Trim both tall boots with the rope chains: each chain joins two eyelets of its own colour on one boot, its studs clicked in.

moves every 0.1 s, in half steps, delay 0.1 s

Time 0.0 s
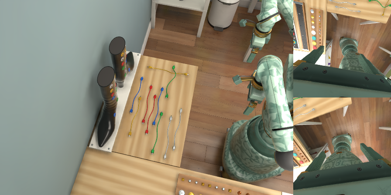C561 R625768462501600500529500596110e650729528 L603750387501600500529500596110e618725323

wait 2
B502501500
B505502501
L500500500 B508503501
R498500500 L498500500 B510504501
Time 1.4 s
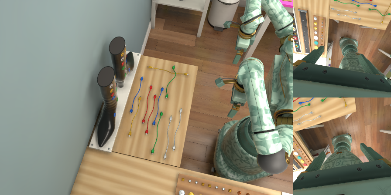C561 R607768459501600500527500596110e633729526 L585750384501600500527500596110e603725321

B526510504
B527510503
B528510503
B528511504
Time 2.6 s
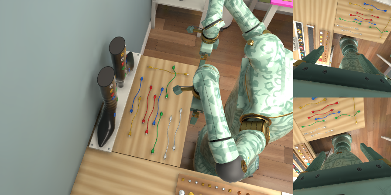C561 R567768453501600500524500597110e591729520 L548750377501600500524500597110e569725314

B523508503
B521508503
B519507503
B517507503
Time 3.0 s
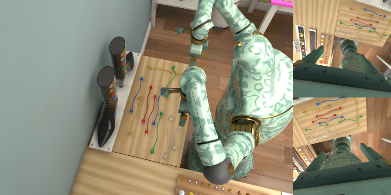C561 R557768451501600500523500597110e579729518 L538750375501600500523500597110e559725312

B515506502
B513505501
B511504501
B508503501
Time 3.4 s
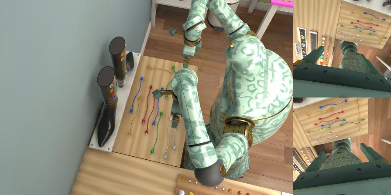C561 R549768449501600500522500597110e570729517 L531750374501600500522500597110e551725311

B505502501
B503501501
hold
hold
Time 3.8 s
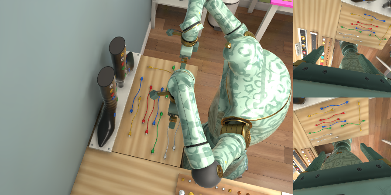C561 R547768449501600500522500598110e568729517 L530750373501600500522500598110e550725310

hold
hold
R502496500 L502496500
R502484498e509482498 L504484499e504484499
R504466499e515462497 L504466499e515462499
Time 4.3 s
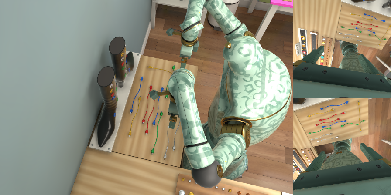C561 R547767449501600500522500597110e568729517 L530749373501600500522500598110e550725310

R506452499e517450496 L506452499e526442502
R504450501e517450496 L504448499e538430504
R500454500e515452495 L500454502e544424504
R498462500e513456497 L496462501502500500500e522446501
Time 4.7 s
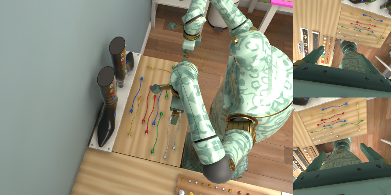C561 R548757449500600500522500597110e572719516 L531739373501600500522500598110e555713311

R498476502e506468499 L497476497502498502500e499476496
R496494501 L498492498
hold
hold
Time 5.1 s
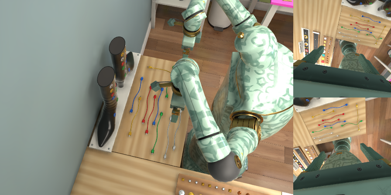C561 R547753449501600500522500598110e573712515 L530735373500600500521500598110e558705310

hold
hold
R502498498
R503498497498500500500
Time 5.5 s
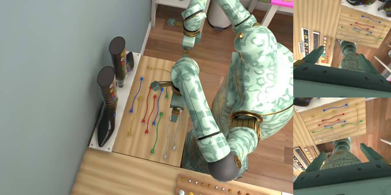C561 R547753449501600500522500597110e573712515 L530735373500600500521500598110e558705311

R504500493494500499500
R505502487490502498500e499506504
R505504479486504497500e497508503
R508504471481506494500e495512505
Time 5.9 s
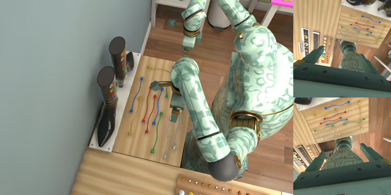C561 R548754447502600495523505597110e573713516 L530735373500600500521500598110e558705311

R510504463475506491500e494516509
R514500456472508490500e492522510
R517496449466512486500e491526512
R521490443461516481500e493528515
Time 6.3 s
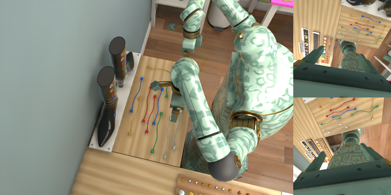C561 R550754438508597476530521593110e571717517 L530735373500600500521500598110e558705311

R523482440458518476500e491532514
R524470436453522471500e492534517
R525456434450526465500e492536517
R522442435448528458500e492540517
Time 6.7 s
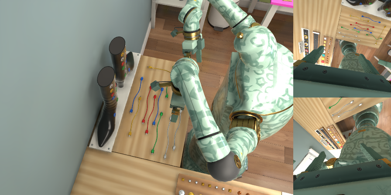C561 R555749424519581445549541577110e570723520 L530735373500600500521500598110e558705311

R517430440444532449500e494546519
R509416449443536441500e495550521
R496402460443536432500e497552522
R481394475443536424500e498554520
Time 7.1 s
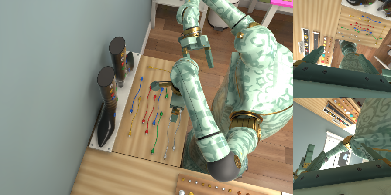C561 R558733412526542413582538543110e568732524 L530735373500600500521500598110e558705311

R462390494441536413500e500556518
R444394514440534407500e504556519
R423406532442532401500
R405422549443532395500
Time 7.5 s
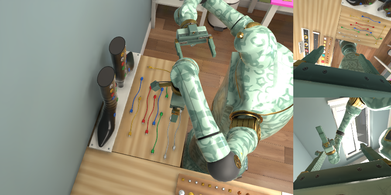C561 R548710412511489401598487512110e568742528 L530735373500600500521500598110e558705310

R391446566444528392500
R382474581442526389500
R380506588442526391500
R383538593442526391500
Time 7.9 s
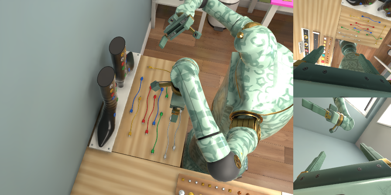C561 R524701427466459415560422514110e571753532 L530735373500600500521500598110e558705310

R393570595444526392500
R408598594447526394500
R427620592448526399500e522546511
R446636587452528403500e523548509
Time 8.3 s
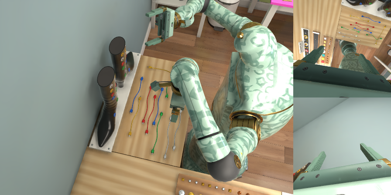C561 R502718447423476441493411546110e575764535 L530735373500600500521500598110e558705310

R470644579457530407500e525540509
R494646572462532412500e526534510
R515642565468532419500e525532508
R530638560474532423500e523528507
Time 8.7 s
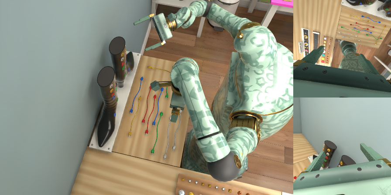C561 R497749464410519461457450575110e581774537 L530735373500600500521500598110e558705311

R543626555480530430500e523524507
R555616549485528435500e523522505
R560600544490526443500e521520505
R560586542495526450500e520516504
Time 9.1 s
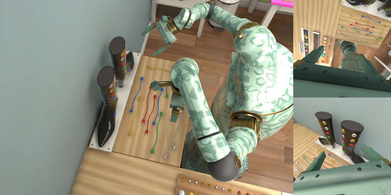C561 R507776475423558474458484589110e587780539 L530735373500600500521500598110e558705311

R559574538498522454500e518514504
R558562533499520459500e518512504
R553552530501518466500e516512503
R547542527502514472500e514510503
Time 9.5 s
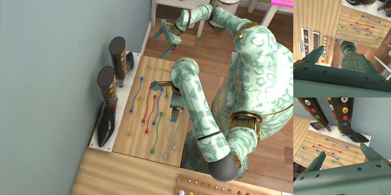C561 R519791483441579483470498595110e592784540 L530735373500600500521500598110e558705311

R540532523503510478500e512508501
R533526519504510480500e510504502
R526518514503508486500e506502501
R518512510502504490500e504504501
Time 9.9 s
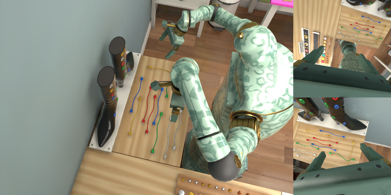C561 R527798488454588489478500598110e595785541 L530735373500600500521500598110e558705311

R511506506501502494500e502500500
hold
R502500500
hold
hold
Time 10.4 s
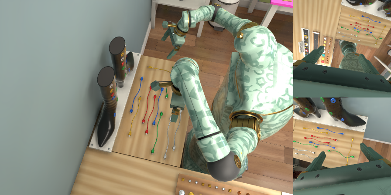C561 R529800489457590490479500598110e596786541 L530735373500600500521500598110e558705311

hold
L502500502502500498500
L500502508
L499506514506500499500
L498510520509498498500
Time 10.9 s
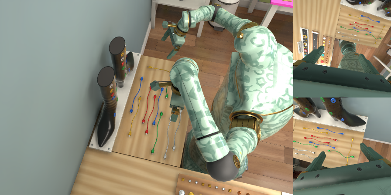C561 R529799489457590491479500598110e596786541 L530735374500600502521498598110e557706311

L500512527513498497500
L501512535515496495500e485512501
L503514542520494494500e485514501
L505514550524494491500e480520500
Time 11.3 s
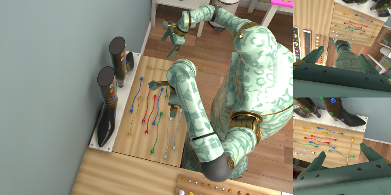C561 R529799489457590491479500598110e596786541 L530738381503599512518488598110e554708311

L510512557527492488500
L513508562530488484500
L518504567536484477500
L523496573541480470500
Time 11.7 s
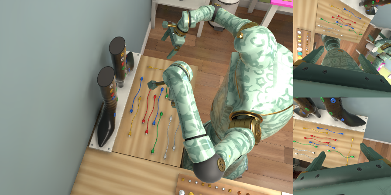C561 R529799489457590491479500598110e596786541 L532741394512594533509466594110e549713311

L526486577543476464500
L530474576544474456500
L531460574545470446500
L526444567545468436500e477550493
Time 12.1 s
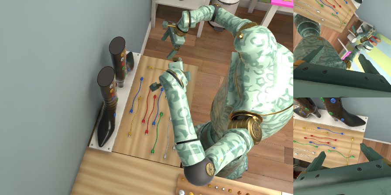C561 R529800489457590491479500598110e596786541 L538737411527573563478441578110e543721311

L518430559545466426500e475560492
L506418548545466416500e479560491
L492410535543466407500e486558489
L473408521541468398500e488562487
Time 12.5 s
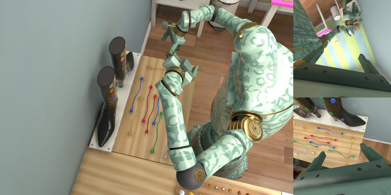C561 R529799489457590491479500598110e596786541 L540721423537528589427449546110e538732310

L452410504538470392500e490560488
L429416489538474383500e497560487
L412432473538478381500e499564487
L392452460540478376500
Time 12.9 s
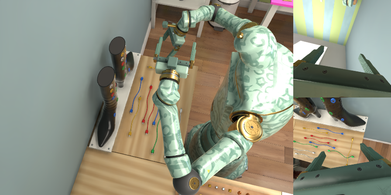C561 R529799489457590490479500598110e596786541 L528703423518478596403515521110e537744307

L382478452540482374500
L378506451540484376500
L381536455539486379500e502550498
L388566467536488381500e499542504
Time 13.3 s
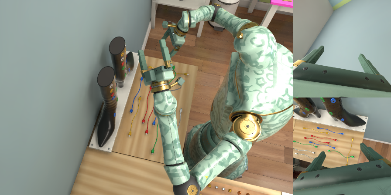C561 R529799489457590491479500598110e596786541 L503701413471457585450583525110e538756305

L402592479532488384500e493540513
L421616487526486389500
L439634491522484392500
L459642489518482398500e495528513
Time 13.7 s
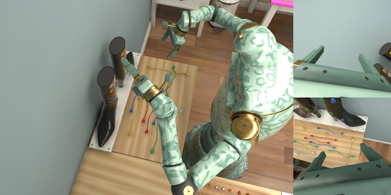C561 R529800489457590490479500598110e596786541 L483723409434481573525586545110e537765306

L482646488513480405500e495530515
L501644486507480411500e497530512
L516638483501478418500e497528514
L531626482498478426500e497526514
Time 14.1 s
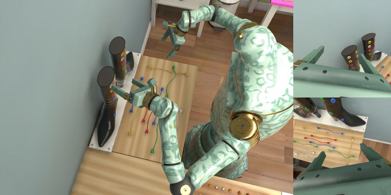C561 R529799489457590491479500598110e596786541 L480755406426527562566547558110e536772309

L540614478494478433500e497524512
L544602475490480441500e497520512
L546590475489482448500e500522510
L549578474487484454500e502522511
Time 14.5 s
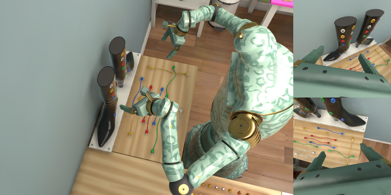C561 R529800489457590490479500598110e596786541 L489779401439562549571515568110e536777311

L547566473486486462500e500518510
L542556474486488468500e500516508
L538544478488490473500e500514508
L533534481489490477500e500512508
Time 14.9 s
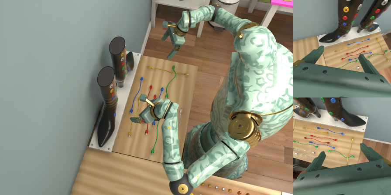C561 R529800489457590490479500598110e596786541 L499793396455581537567503575110e537782313

L528528484490492481500e501510506
L523522487491496486500e501510504
L517516489494496490500e502508502
L512512490495496493500e502506500
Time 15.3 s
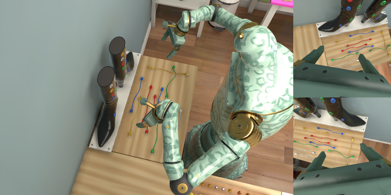C561 R529800489457590490479500598110e596786541 L505799392464589529563500578110e537785314

L508506493
hold
hold
R499504487500496500460 L498504498497512503460
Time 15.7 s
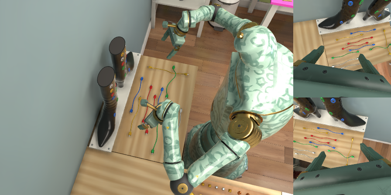C561 R529799489457590490479500598110e596786541 L506800391466590527562500579110e538786314

R497512469500492500460 L495510493492526510460
R494524443500486502460 L491518486485546521460
R491534420499478504460e465548455 L485526482481566531464e541554491
R489542401499474504466e460560440 L482532478477580538500e554564489
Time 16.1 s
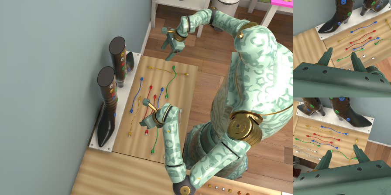C561 R528803480457589487471500596054e592789538 L504803389463588530580513559043e541789313

R488544395497472503500e462560432 L480534477472586543500e560560489
R488544395497470503500e467558427 L482534478469586547500e560552489
R489544393497470505500e472556422 L482534478469584548500e560544489
R487546393497470505500e478552422 L482532478467584550500e558536488
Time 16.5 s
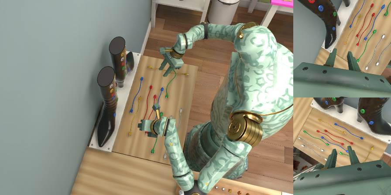C561 R524815454459588475449501586034e582805519 L500812384457581540585551488034e557805310

R486546395497470503500e483548420 L482532478466582552500
R489546393497470503500e487542419 L482534480465580556500
R487546393497470503500e489536420 L482534480465578558500
R487544393497470503500e490528422 L484532480463576557500
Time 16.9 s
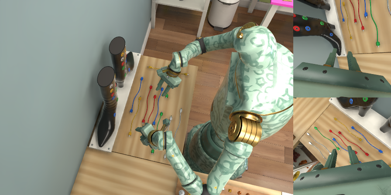C561 R522824434463586466433501574034e579812506 L496819380452575547543566438034e566809308

R487546393495472503500 L484532480460574559500
R487546393495472505500 L484532480462574563500
R486546395495470505500 L486532481462570563500
R486544395495470503500 L488532481462566563500
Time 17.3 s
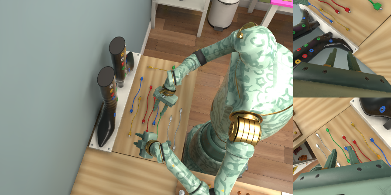C561 R519834410470584456418501557034e577817489 L492826375449566555473548416034e575810304

R487542399495472503500 L489530483464560560500
R488538413495476503500 L490522488474544545500e510484482
R490530432498480502500 L494510499483526529500e475426447
R490526441498484502500 L496506501487518522500e444368426
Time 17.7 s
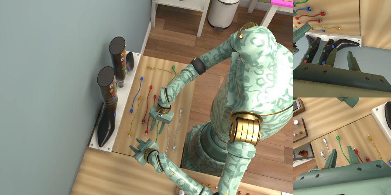C561 R516843389478583448408501540034e573815474 L490832372447559561431511428034e579807300

R490532441496484501500 L500508492491512514500e452382447
R491546439496482501500 L503504488497506505500e478438477
R493550449498486502500 Le492476492
R496540472498494502500 L502498500500502500500
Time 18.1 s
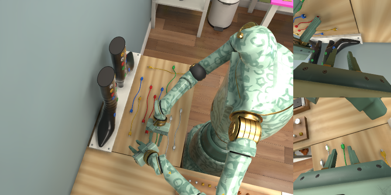C561 R514851375485582444404501527034e571812462 L490833371446558561425501434034e571786289

R498526491498498500500
L500498502
hold
hold
